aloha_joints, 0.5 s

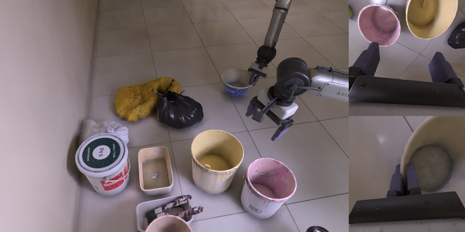R joints -8 31 -67 57 -137 -13 -52, 125 -226 111, 38 46 -80, 92 -28 28, 7. L joints -21 34 0 121 31 -87 -131, 297 361 419, 13 -3 -99, 53 -84 10, 94. Torso joints 32. Base. Camera 570 850 953, -1 -70 -71, -100 2 0
[-0.369, 0.590, 0.003, 2.108, 0.537, -1.521, -2.285, 1.00, -0.145, 0.543, -1.171, 0.998, -2.386, -0.224, -0.904, 0.08, 0.032, 0.000, 0.000, 0.000]

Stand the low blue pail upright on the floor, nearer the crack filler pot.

[-0.369, 0.589, 0.002, 2.108, 0.537, -1.521, -2.285, 1.00, -0.043, 0.407, -1.349, 0.662, -2.438, -0.406, -0.716, 0.00, 0.032, 0.000, 0.000, 0.000]
